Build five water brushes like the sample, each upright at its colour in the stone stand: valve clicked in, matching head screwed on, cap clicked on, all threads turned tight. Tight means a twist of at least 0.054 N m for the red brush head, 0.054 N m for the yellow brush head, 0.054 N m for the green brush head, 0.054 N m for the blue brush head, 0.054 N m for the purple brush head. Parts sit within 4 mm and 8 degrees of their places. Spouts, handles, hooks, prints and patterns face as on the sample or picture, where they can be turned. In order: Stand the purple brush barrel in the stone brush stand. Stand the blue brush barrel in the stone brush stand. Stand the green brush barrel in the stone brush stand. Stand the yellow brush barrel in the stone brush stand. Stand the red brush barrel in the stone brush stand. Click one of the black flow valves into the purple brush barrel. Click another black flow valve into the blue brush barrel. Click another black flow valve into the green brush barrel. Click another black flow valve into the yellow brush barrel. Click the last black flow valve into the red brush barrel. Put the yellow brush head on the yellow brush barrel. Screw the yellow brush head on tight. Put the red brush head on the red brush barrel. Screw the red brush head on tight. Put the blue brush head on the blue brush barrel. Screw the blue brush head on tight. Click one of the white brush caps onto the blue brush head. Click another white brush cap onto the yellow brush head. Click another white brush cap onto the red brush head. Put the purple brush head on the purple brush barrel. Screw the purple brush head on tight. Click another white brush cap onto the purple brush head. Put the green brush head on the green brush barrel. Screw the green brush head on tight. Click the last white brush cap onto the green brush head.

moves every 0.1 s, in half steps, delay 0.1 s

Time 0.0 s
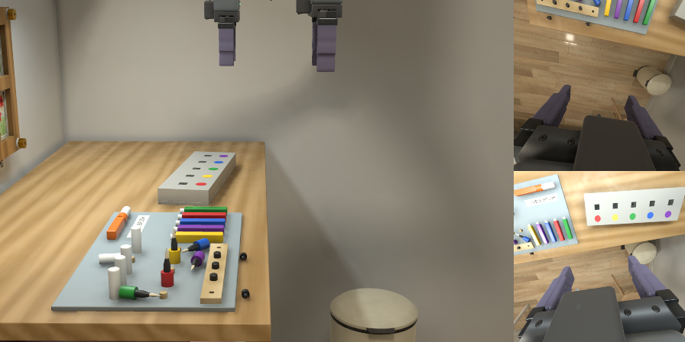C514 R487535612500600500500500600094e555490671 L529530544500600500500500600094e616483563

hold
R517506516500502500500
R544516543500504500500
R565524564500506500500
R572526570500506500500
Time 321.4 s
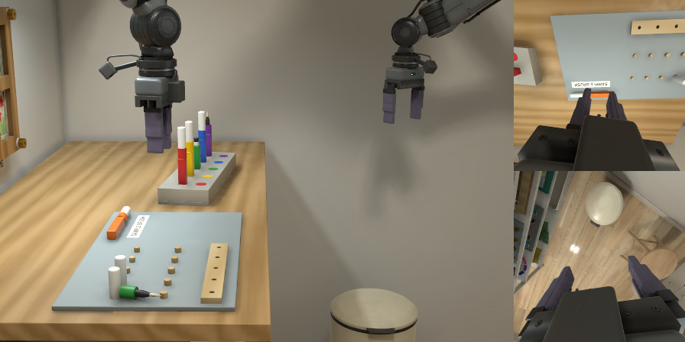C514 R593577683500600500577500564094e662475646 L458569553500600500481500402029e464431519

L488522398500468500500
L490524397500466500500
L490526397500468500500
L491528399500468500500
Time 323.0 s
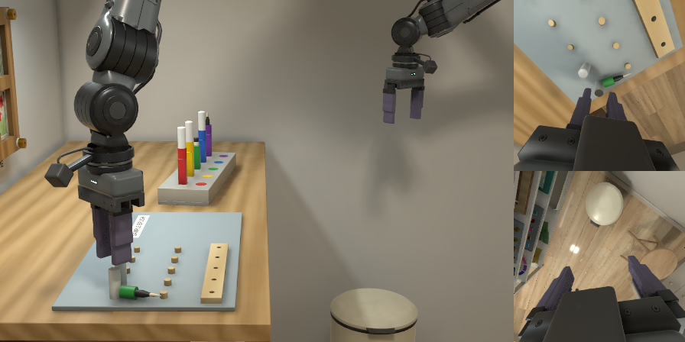C514 R593577683500600500577500564094e662475646 L451592484500600500570500429029e470458523

L499500498
hold
hold
L500518500501498502500
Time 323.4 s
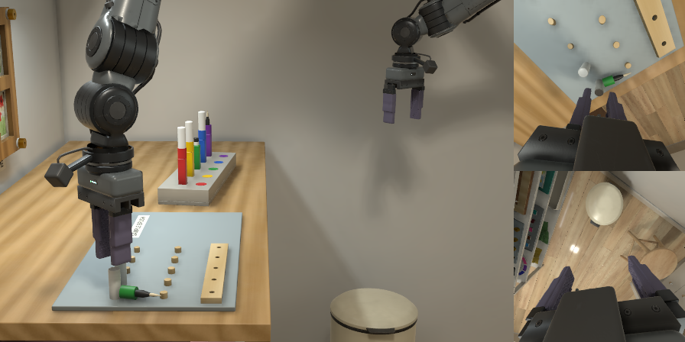C514 R593577683500600500577500564094e662475646 L451592484500600500570500429029e470458523

L500536500
L503538501
L498526501
L497514499
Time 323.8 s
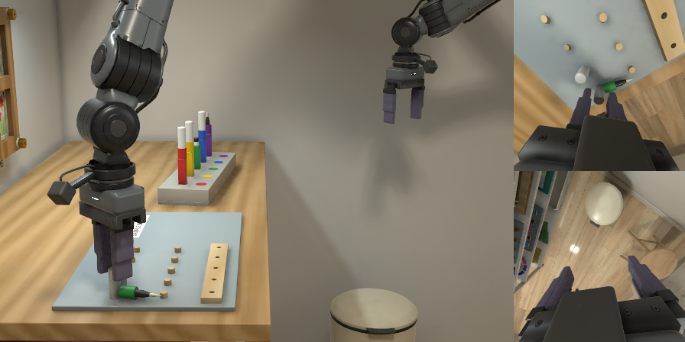C514 R594577683500600500577500564094e662475646 L451598484500600500571501429029e474466525

L500510500
hold
hold
hold
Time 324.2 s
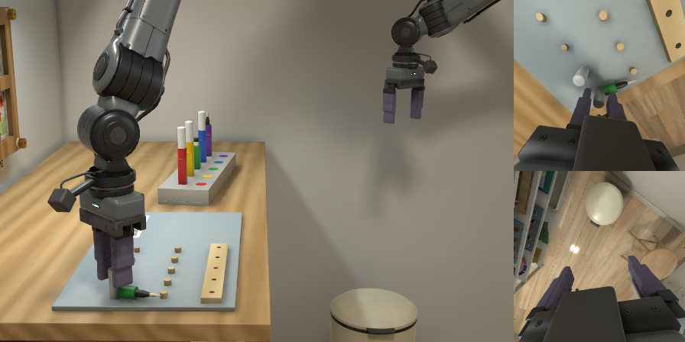C514 R593577683500600500577500564094e662475646 L451600484499600500571500429029e476470526

L500500500500500500471
hold
hold
hold
hold
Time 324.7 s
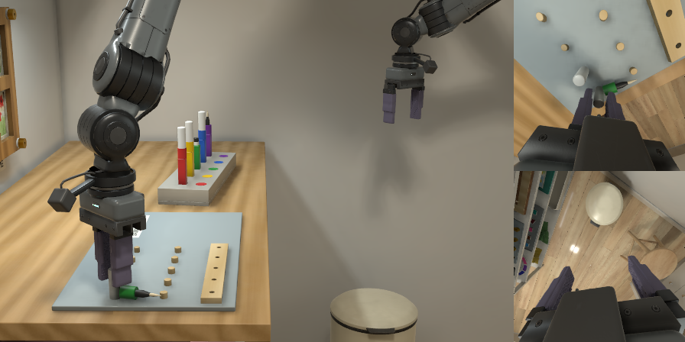C514 R593577683500600500577500564094e662475646 L451600484499600500571501429018e476470526

hold
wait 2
L498486501
L498470501
L498462496
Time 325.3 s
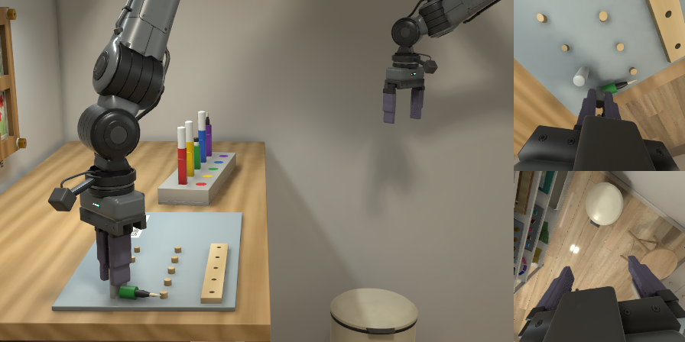C514 R594577683500600500577500564094e662475646 L451599484499600500571501429016e475468525

L502460504502498499500
L504450525502488499500
L502440548500476500500
L506442573499474498500
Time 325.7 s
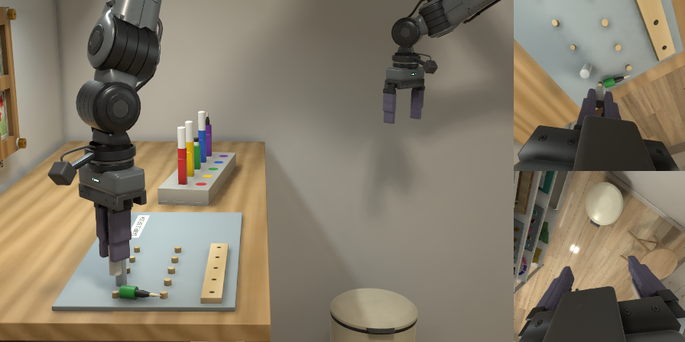C514 R594577683500600500577500564094e662475646 L451590486499600500574501432016e468454522

L513452595501474497500
L514462605502476499500
L511466605502478499500
L511470605502480499500
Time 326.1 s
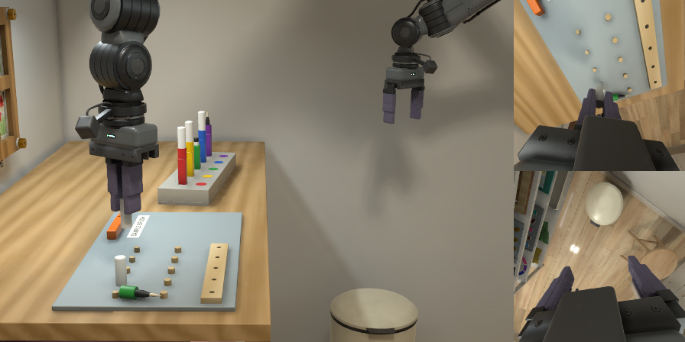C514 R593577683500600500577500564094e662475646 L453579505499600500585501448016e466435518

L510472607500480500500
L510476607500480500500
L511478605502482499500
L511478605500482500500
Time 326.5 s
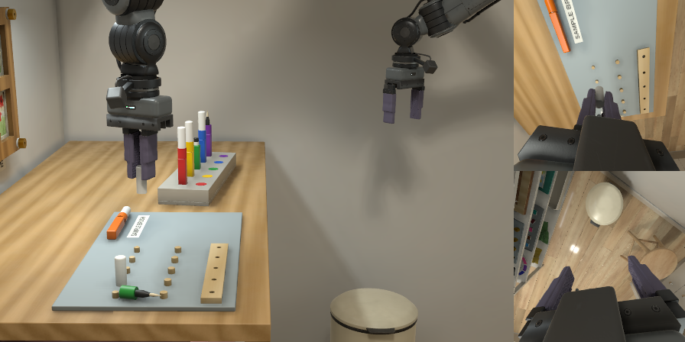C514 R593577683500600500577500564094e662475646 L455572528499600500592501462016e466428517

L510480607500480500500
L510482607500482500500
L512482606499482498500
L512484606499482498500
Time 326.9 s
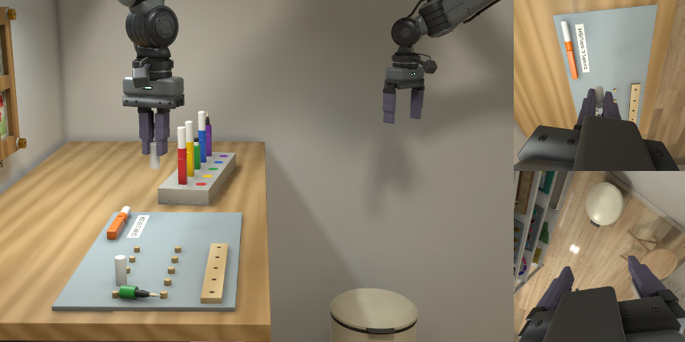C514 R593577683500600500577500564094e662475646 L458567551499600500597501475016e465430518

L510484607502482499500
L510486607500482500500
L510486607500482500500e467546546
L511486609500482500500e464546557
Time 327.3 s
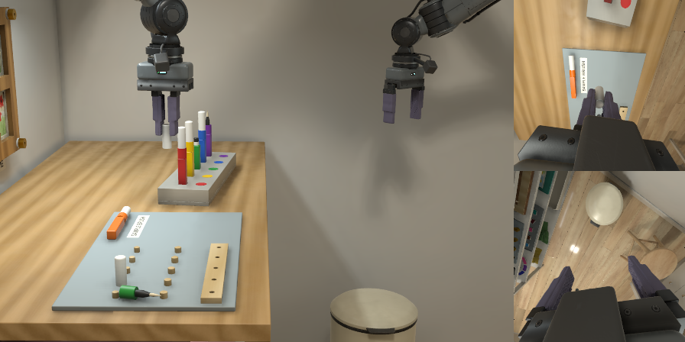C514 R593577683500600500577500564094e662475646 L460564575500600500599500489016e460438524

L510486607500482500500
L513490608500482500500
L511490609500482500500
L510490607500482500500
